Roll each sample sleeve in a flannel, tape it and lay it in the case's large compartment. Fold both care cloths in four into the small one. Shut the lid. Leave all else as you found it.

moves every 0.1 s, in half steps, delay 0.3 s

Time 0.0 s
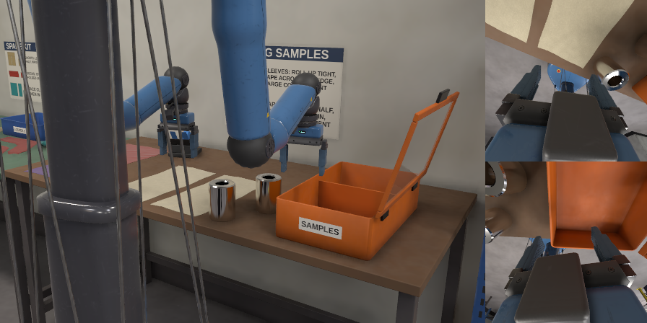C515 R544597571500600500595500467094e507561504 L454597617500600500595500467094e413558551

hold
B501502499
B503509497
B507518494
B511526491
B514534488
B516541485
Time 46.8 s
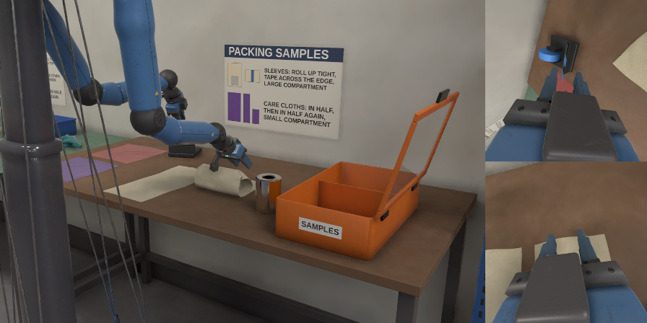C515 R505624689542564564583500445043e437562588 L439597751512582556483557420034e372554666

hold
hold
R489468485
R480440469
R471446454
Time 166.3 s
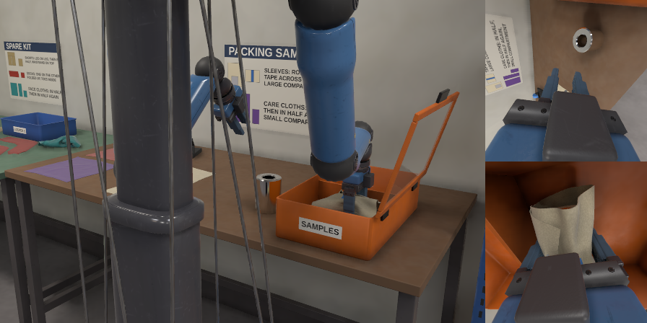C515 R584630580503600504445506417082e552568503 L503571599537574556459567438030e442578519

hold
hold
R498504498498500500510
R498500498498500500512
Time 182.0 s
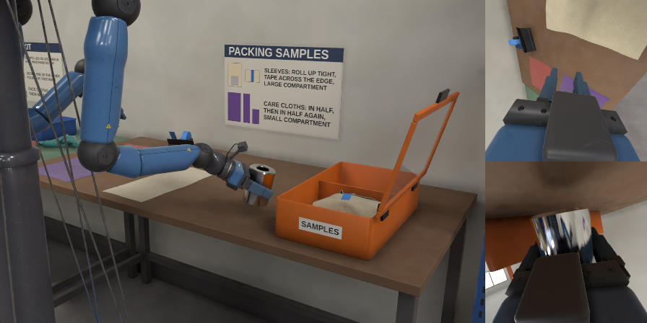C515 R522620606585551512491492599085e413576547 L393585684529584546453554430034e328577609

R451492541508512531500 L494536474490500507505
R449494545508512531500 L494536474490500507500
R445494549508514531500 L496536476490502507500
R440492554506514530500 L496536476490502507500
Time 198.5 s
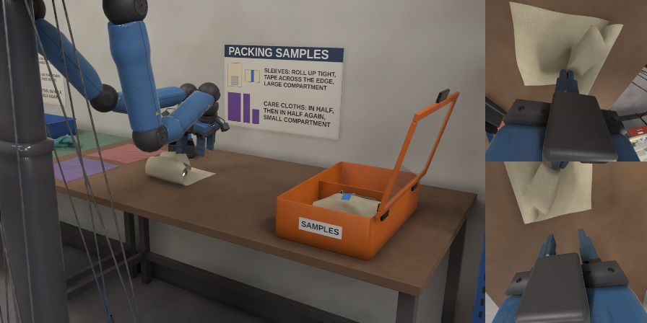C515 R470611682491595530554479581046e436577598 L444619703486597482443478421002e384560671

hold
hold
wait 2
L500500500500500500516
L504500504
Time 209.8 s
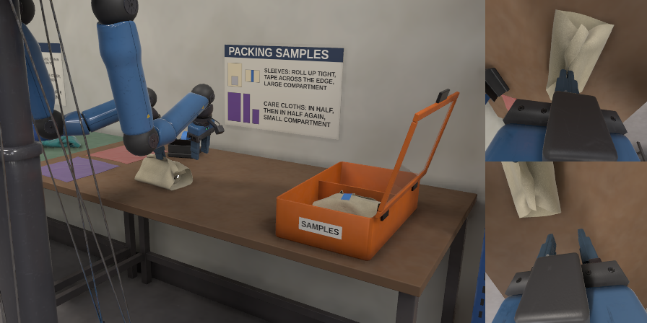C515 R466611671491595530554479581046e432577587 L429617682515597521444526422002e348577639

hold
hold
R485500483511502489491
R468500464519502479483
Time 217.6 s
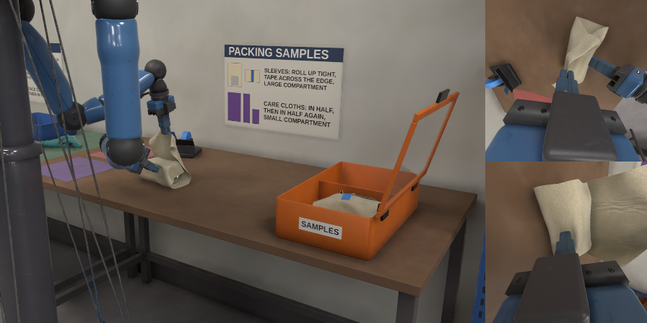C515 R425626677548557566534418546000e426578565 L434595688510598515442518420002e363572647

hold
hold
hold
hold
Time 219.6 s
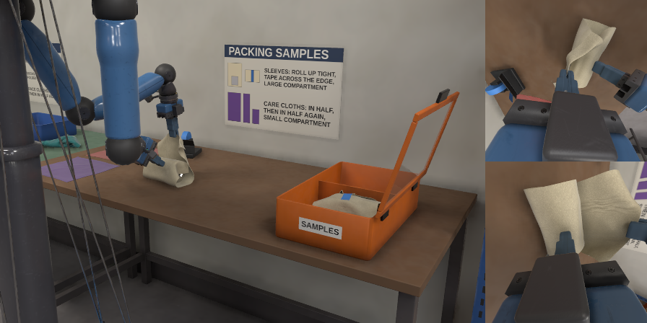C515 R430622683547561564536421550000e424578569 L440600698508599512442515420002e369568653

R515492519 L517514523498500500500
R515492521 L515514521498500502500
R515494521 L515516521
R515494521 L515516521
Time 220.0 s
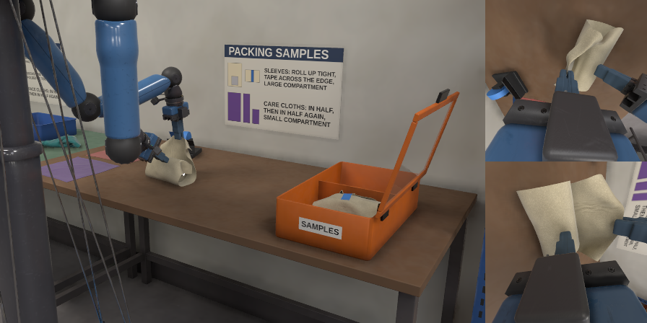C515 R433620688547561564536421550000e423578572 L444603703507599511442513419002e373565656

R517496523 L515516521498500500500
R517498523 L515516521498500502500
R517498521 L513516521498500502500
R517500521 L513516519
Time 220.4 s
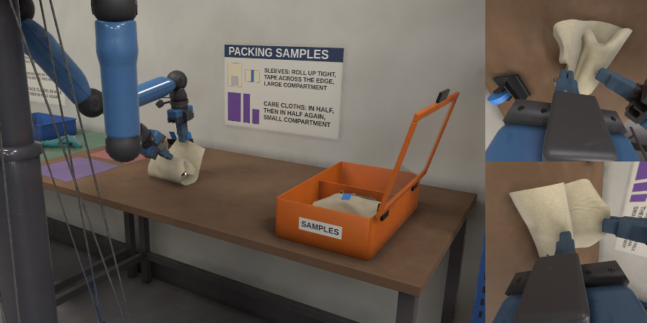C515 R436618692547561564536421550000e422578576 L447607707506599509442511419002e377562660

R517502523 L513518517498500500500
R517502523 L513518517498500502500
R517504521 L511516517
R515504519 L509516515
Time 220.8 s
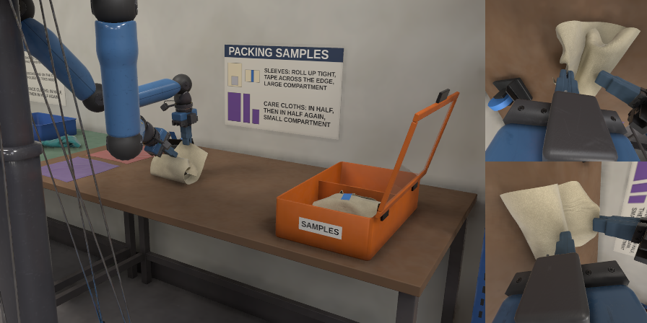C515 R440618697547561564536421549000e422578580 L450611712505600508442509419002e380559663

R509504513498500500500 L507510508500500500500
hold
hold
hold
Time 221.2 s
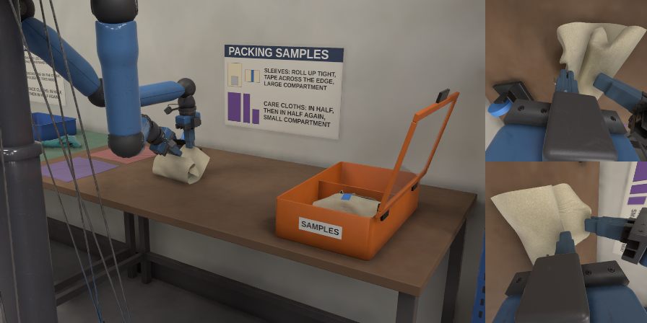C515 R443618702547561564536421550000e422577585 L453615715504600507442508419002e384555666

R498502498
hold
hold
hold
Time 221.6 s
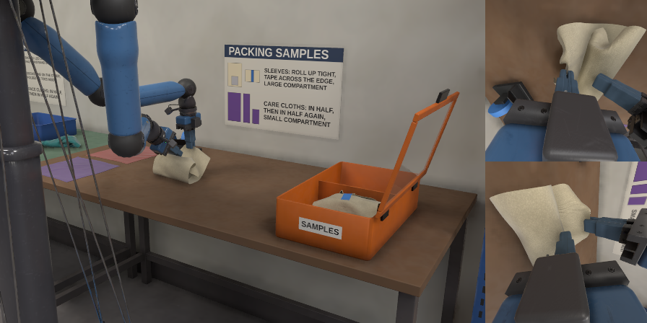C515 R444618702547561564536421550000e422577585 L453615715504600507442508419002e384554667

hold
hold
hold
hold
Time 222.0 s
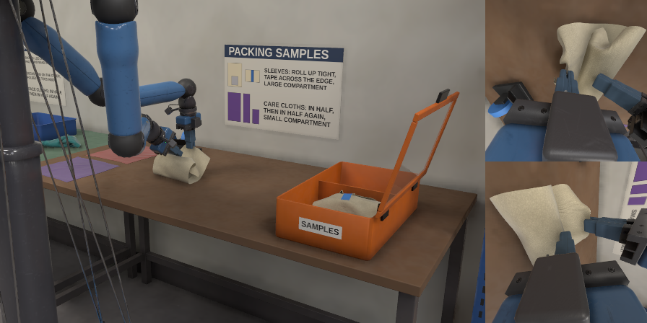C515 R444618702547561564536421550000e422577585 L453615715504600507442508419002e384554667

R494492494
R489484481 L498498498
R479482459498500502500 L491490489
R474486436494500506500 L483484479
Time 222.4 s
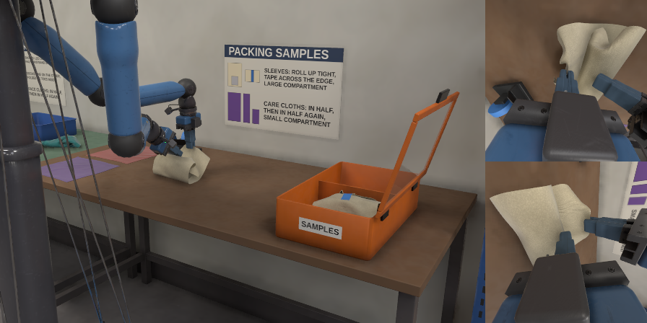C515 R443618702547561563536421550000e422577585 L453615715504600507442508419002e384554667

R478488432494500506500 L478484469
R492488439492500505500 L476488462
R505492450487496511500 L474496462
R517494459485494517500 L474504466502500498500
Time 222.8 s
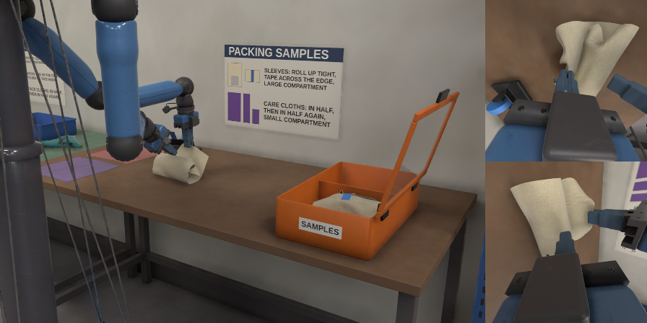C515 R439614692545565562538424552000e422578578 L450613712504600507442508419002e382557665

R525494459483494521500 L478512471
R533492456483492521500 L482514475504500498500
R541492453483492521500 L485514479504500496500
R549492449483492521500 L487516481504500496500
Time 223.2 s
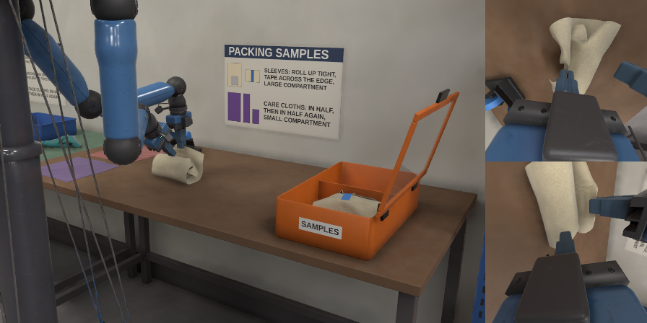C515 R441613681536575556543433561000e423578569 L445613704505600508442509419002e375564658

R555490447483492521500 L491516487
R557492450485494519500 L494516494502500498500
R536496470491496511500 L498514498502500498500
R513498491 L500512498
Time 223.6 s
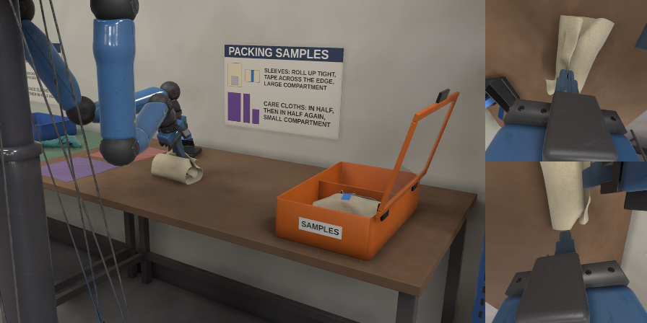C515 R450611670519586547549450571000e422578566 L441616700507599511442513420002e369568654

L495506492
L489502485
L487502483
L487502483
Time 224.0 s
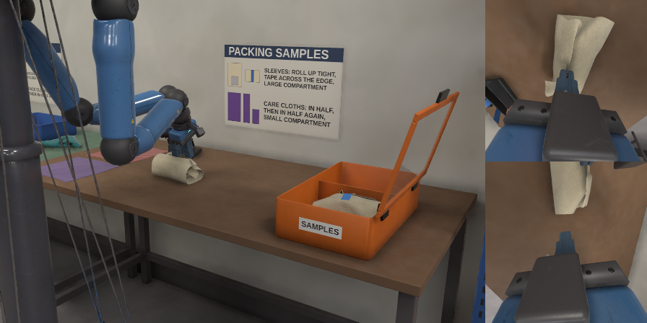C515 R457610664511590543550458575000e421578568 L441619699508599512442514420002e368569652

L489502483
L489504483
L489504485
L487504485
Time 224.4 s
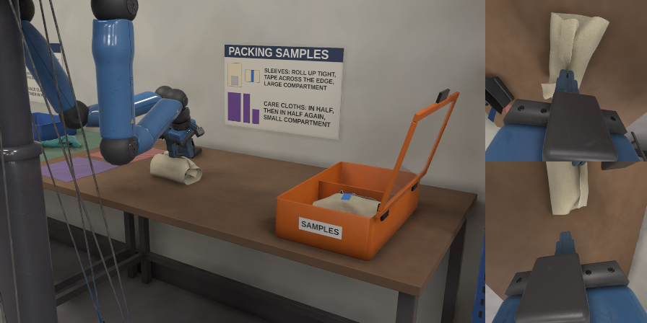C515 R457610664512590543550457575000e421578568 L438619695508599512442515420002e365571650

hold
R500500500
hold
L500502500
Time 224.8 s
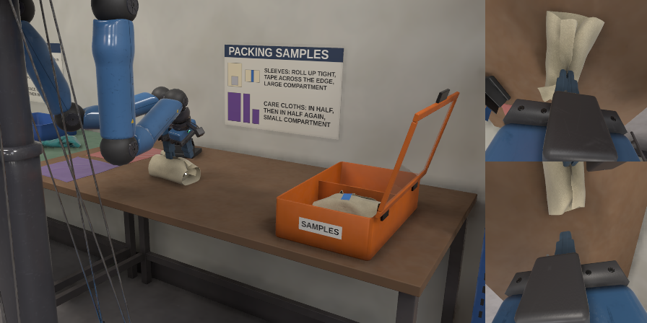C515 R457610664512590543550457575000e421578568 L436619692508599512442515420002e362572648

hold
hold
hold
hold
hold
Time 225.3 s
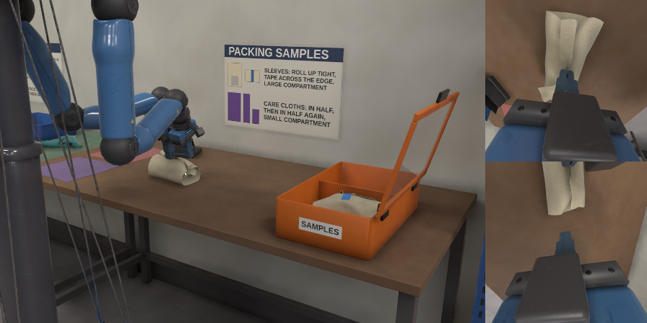C515 R457610664512590543550457575000e421578568 L436619692508599512442515420002e361572647

L500502502500500500512
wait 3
L500502500
hold
L496502496502500500514
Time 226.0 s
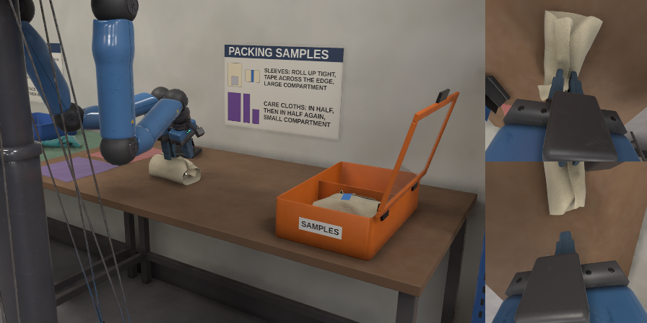C515 R457610664512590543550457575000e421578568 L436619692508599512442515420014e361572647

L491504487504500498500
L489504485508500493506
L491502487515500489500
L493502488519500485500
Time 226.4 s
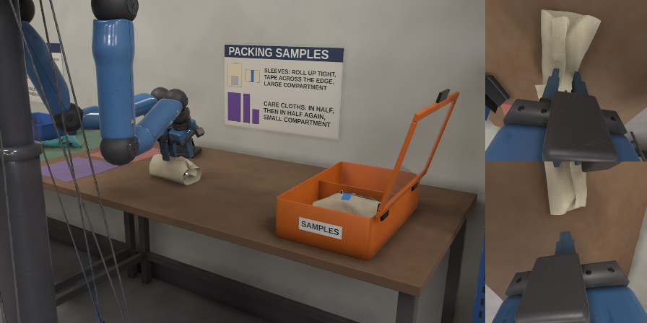C515 R457610664512590543550457575000e421578568 L435620691509599513442516420028e361573647

L491504487525500482500
L491506487529500480500
L491508487529500480500
L493510490529500480500
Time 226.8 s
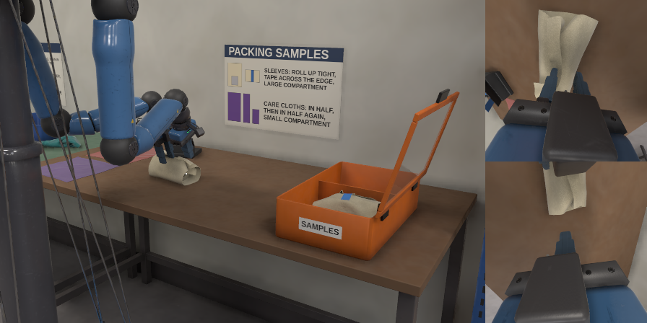C515 R457610664512590543550457575000e421578568 L433620688518595525444531423034e353576641

L493514492529500478500
L495516492529500478500
L495516492529500480500
L494516494529500480500
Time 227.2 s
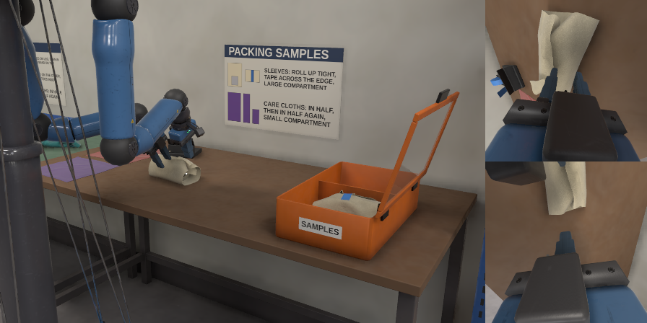C515 R457610664512590543550457575000e421578568 L431622686532583546451556433034e339578634

L494518496529500478500
L496518496527500480500
L498518496521500483500
L495514492515502489500
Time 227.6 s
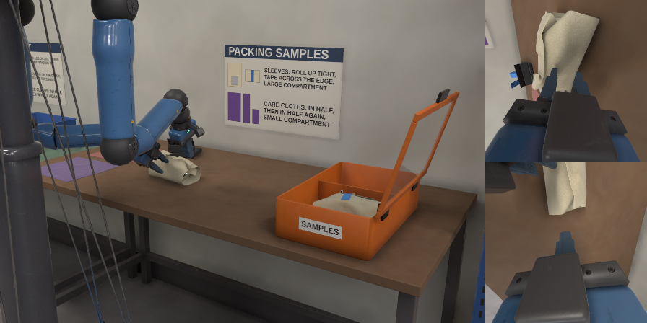C515 R457610664512590543550457575000e421578568 L430626684544564563462577448034e328578631

L489506485508502495500
L485486483502500498497
L483458489494498504497
L482440493487500509496
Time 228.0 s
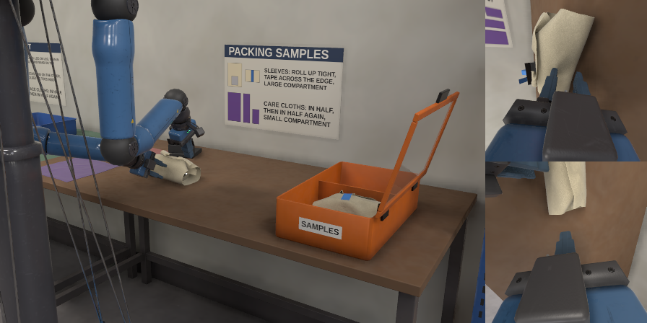C515 R457610664512590543550457575000e421578568 L429630682551550570471587460034e324578631

L480436495487500511500
L484452495490500507500
L494478498
hold
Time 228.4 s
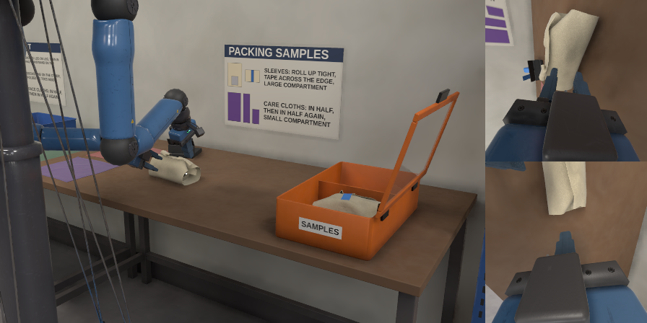C515 R457610664512590543550457575000e421578568 L425620680549555568467583455032e319577631

hold
hold
L500498500
hold
hold
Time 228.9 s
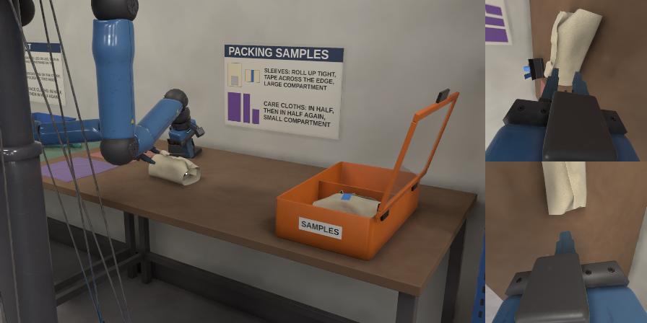C515 R457610664512590543550457575000e421578568 L424615679547559566466581452030e317577630

hold
L488480535496494504500
L476462569492488507497
L473458578488486507500
L477462579488484505500
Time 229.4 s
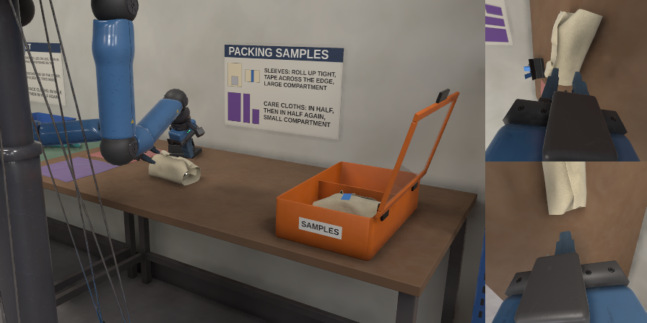C515 R457610664512590543550457575000e421578568 L424615679547559566466581453030e317577630

L483468579490484507500
L489474577490486507500
L495480574490486505500
L501484574488484505500
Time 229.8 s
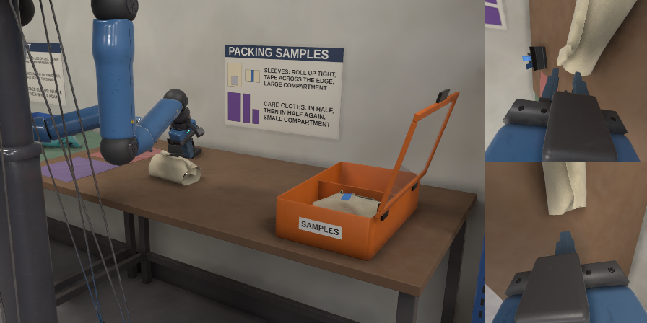C515 R457610664512590543550457575000e421578568 L419607696538566565467575442028e323578628

L505484574488484505500
L507486575488484505500
L511488575488484505497
L515490575488484505500
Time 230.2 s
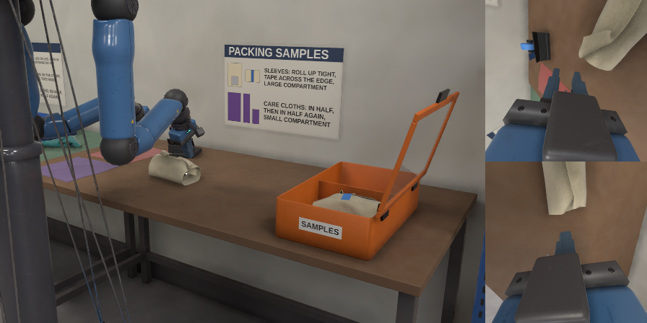C515 R457610664512590543550457575000e421578568 L417602713528574562471568432027e336578634

L515494575488486505500
L517496577490486503500
L519500579494492502500
L521506579
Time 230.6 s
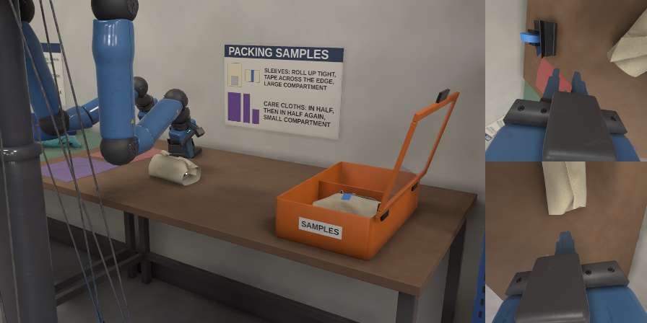C515 R457610664512590543550457575000e421578568 L420600730517580557477559423027e351575647

L525514582500500500500
L525516576
L515510545
L505504514
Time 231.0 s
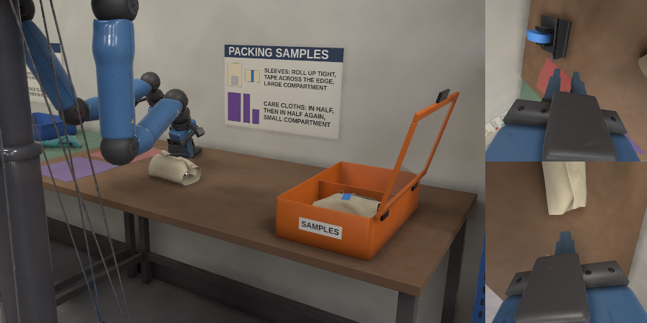C515 R457610664512590543550457575000e421578568 L424600747512584553481555418024e362569661

hold
L498498496
L498502498
L499522512
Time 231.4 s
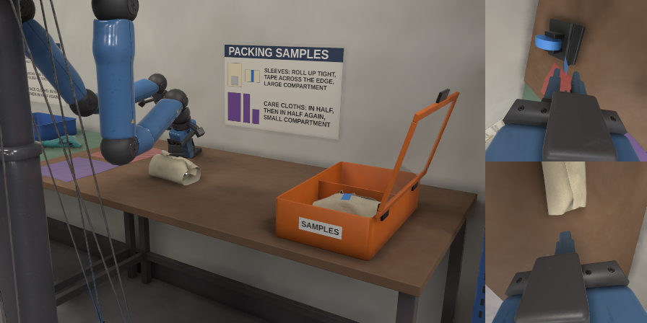C515 R457610665512590543550458575000e421578568 L428603758512584553481554418024e367563669

L500542526
L502546528
L505536522
L501520512
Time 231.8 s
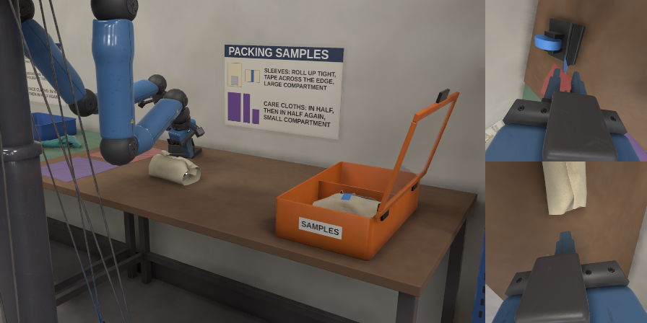C515 R457610664512590543550457575000e421578568 L427605759512584553481555418024e367563669

hold
hold
L500498498500500500476
hold
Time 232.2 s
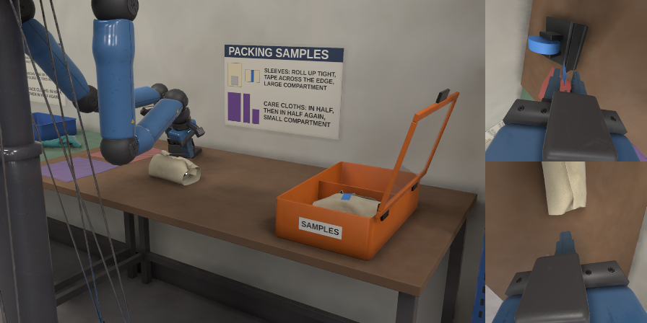C515 R457610665512590543550458575000e421578568 L428613764512584553481555418024e368561673

hold
hold
hold
hold
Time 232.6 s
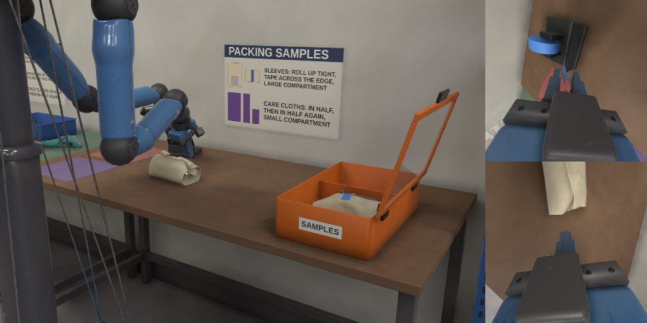C515 R457610664512590543550457575000e421578568 L428613764512584553481555418024e368561673

hold
hold
hold
hold
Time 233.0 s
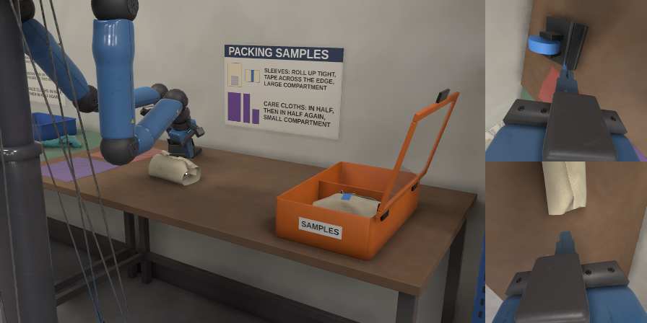C515 R457610664512590543550457575000e421578568 L428613764512584553481555418002e368561673

L500498502
L503492512
L504484524
L506482532
L508480535
L508466533
L506454526
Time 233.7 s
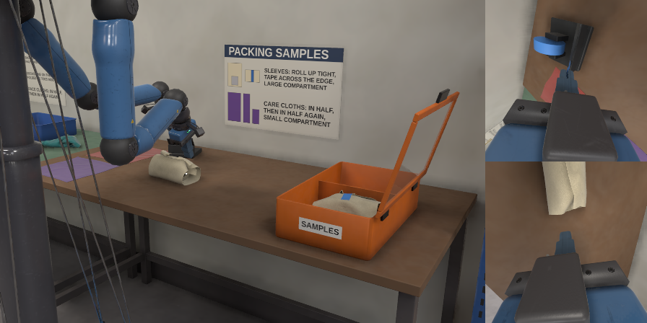C515 R457610664512590543550457575000e421578568 L429611768512584553481555418002e370559675

L503446510
L498446498
L498468494
hold
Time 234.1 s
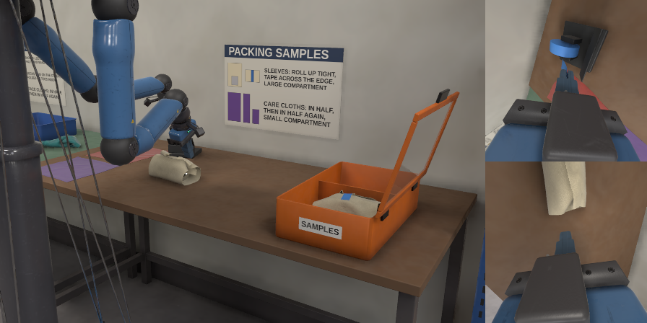C515 R457610664512590543550457575000e421578568 L430603774512584553481555418002e373553681

L500500500
hold
L498498496
L494486474504504498500
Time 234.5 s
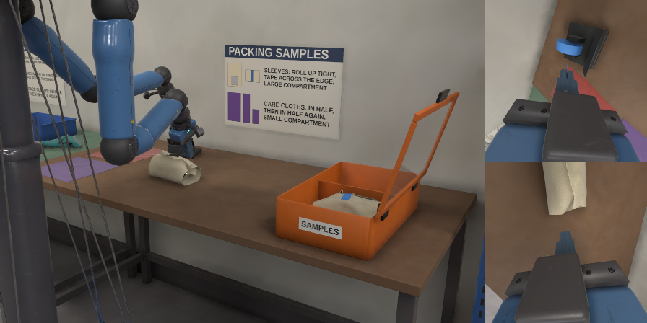C515 R457610664512590543550457575000e421578568 L430597774512584553481555418002e373553681

L489476449508508497500
L486476437510508497500
L488478435510510499500
L490484433510510499500
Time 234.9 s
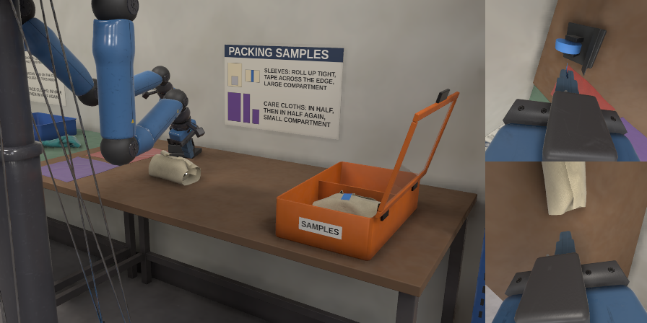C515 R457610665512590543550458575000e421578568 L430595770514582555480557420002e371556678

L492490433510510497500
L494494432510510497500
L494496432510510497500
L496498430512508495500
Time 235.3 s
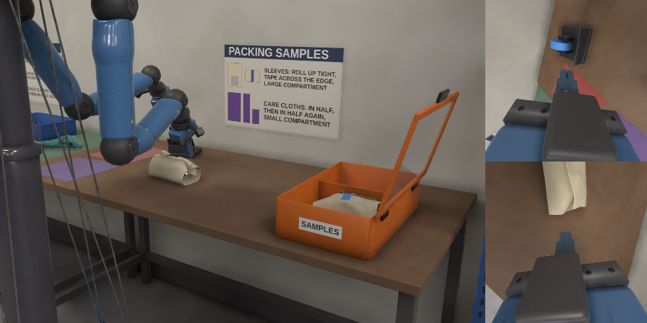C515 R457610664512590543550457575000e421578568 L427591755520578560476563426002e364566666

L499502426517508491500
L501510422519510491500
R502498504498500500500 L503514420521510491500
R510492531490502501500 L505518420521508489500
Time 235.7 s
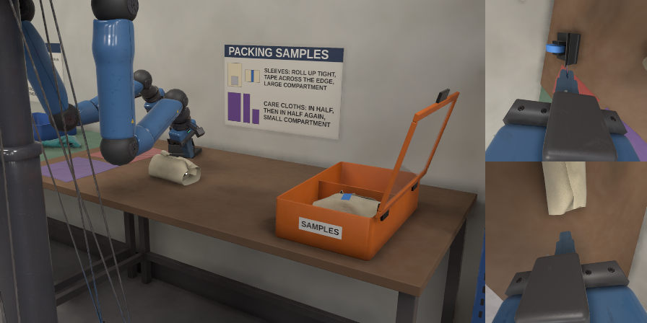C515 R457610664512590543550458575000e421578568 L426590740527571565473571434002e355573652

R520486557484502503500 L505524418519508489500
R520482567480502505500 L507528420519510491500
R510484563478502505500 L509530420521510491500
R499488548480502505500 L511532423519510489500
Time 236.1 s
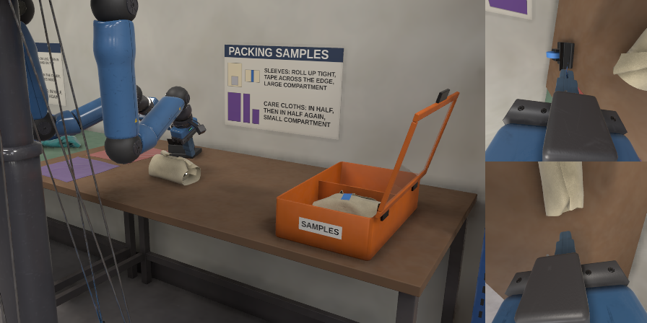C515 R458609669512592538551461577000e423578573 L426594721536558573475582448002e342578638

R488492533482502505500 L511530423519510489500
R476496525486504503500 L513532423519510489500
R469498520490504501500 L515538427519510487500
R463500520492502501500 L516542431519510487500
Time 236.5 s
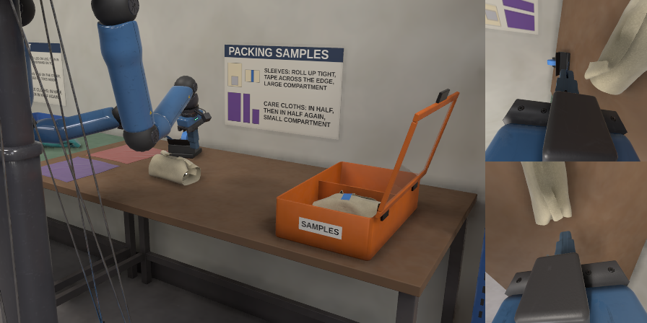C515 R460606681508597523554476581000e430575594 L429600704546544578478590462002e328578630

R459504521494502502500 L516544437517510489500
R453506521494504502500 L510526463510506493500
R447506519494504502500 L505508488
R441508518494502502500 L500500500
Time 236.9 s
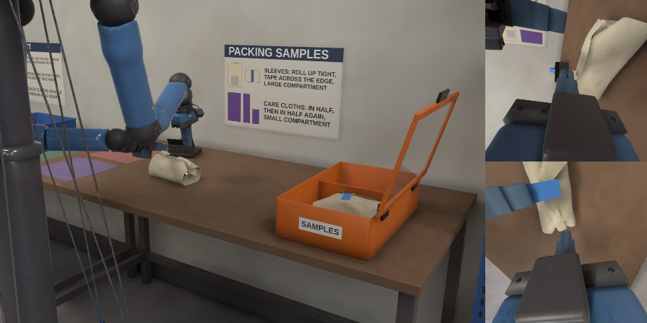C515 R453606686508599515556483581000e431573603 L432609687555527579484596478002e322578631

R441510514494502502500
R463506508496502502500
hold
R500500500
